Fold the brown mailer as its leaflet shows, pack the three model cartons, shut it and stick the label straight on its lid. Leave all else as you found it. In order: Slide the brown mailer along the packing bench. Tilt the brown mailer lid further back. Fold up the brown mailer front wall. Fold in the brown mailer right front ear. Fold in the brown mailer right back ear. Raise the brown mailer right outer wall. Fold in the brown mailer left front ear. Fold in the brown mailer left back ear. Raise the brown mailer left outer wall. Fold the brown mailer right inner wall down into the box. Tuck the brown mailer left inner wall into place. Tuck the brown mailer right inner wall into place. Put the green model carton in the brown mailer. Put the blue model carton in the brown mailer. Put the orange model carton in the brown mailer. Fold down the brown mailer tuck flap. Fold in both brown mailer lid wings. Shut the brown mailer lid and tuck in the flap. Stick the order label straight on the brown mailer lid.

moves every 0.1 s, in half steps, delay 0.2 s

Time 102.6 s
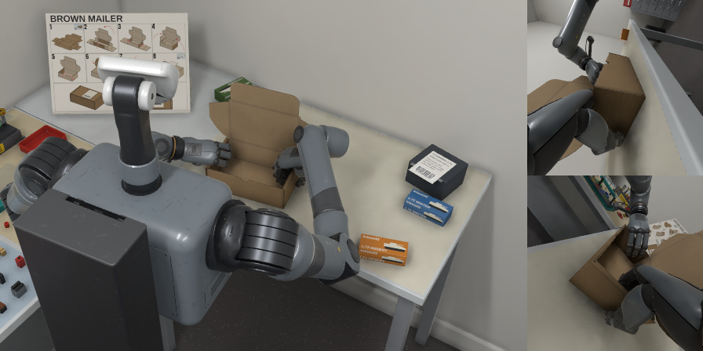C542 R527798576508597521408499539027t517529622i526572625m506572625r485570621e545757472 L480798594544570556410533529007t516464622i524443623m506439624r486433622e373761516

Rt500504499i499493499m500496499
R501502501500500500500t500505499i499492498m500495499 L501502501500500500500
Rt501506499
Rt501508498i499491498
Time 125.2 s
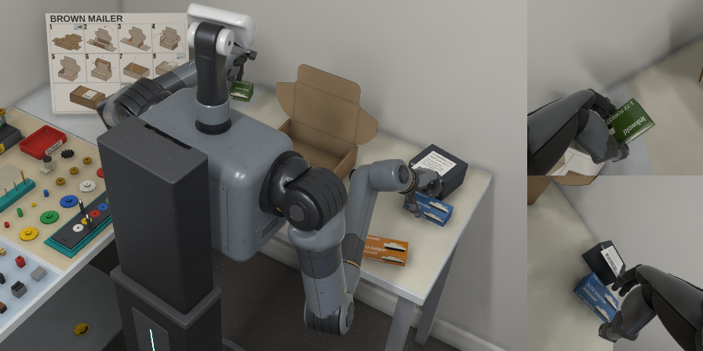C542 R611786547539592496557479579063t517507624i527586624m506586625r487540567e543777454 L486775651487598483471480407047t516485624i526422625m506422624r487458557e416749585

L521496440499556499500
L526496443499556499500
L532496443499556501500
L533496445500556500500
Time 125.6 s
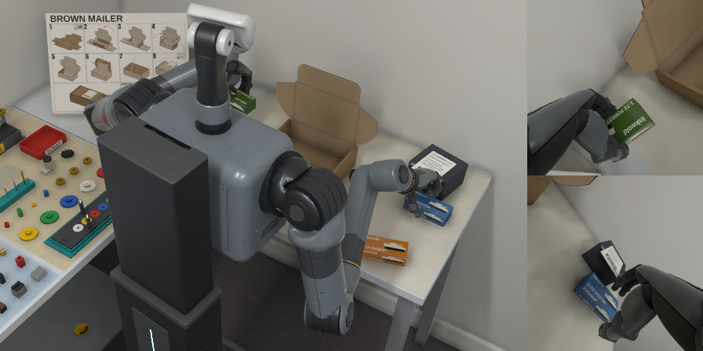C542 R611786547539592496557479579063t517507624i527586624m506586625r487540567e543777454 L489774637481598489435479427047t516485624i526422625m506422624r487458557e409749581

L536498448499556499500
L540498449497556500500
L546498452499556499500
L548498458500556500500
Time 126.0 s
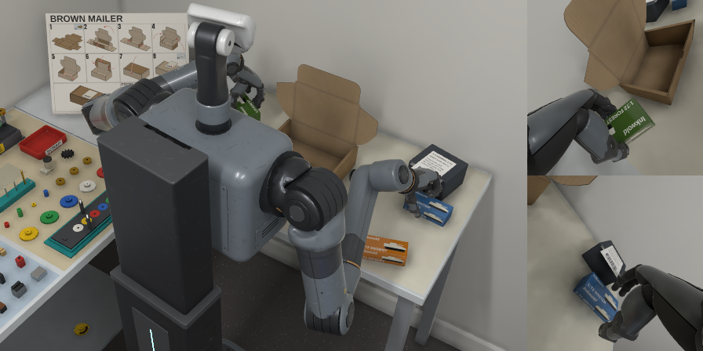C542 R611786547539592496557479579063t517507624i527586624m506586625r487540567e543777454 L497773626479598498411479460047t516485624i526422625m506422624r487458557e408748581

L550498459500556500500
L551498461499554499500
L551500461499554499500
L551500464500556500500
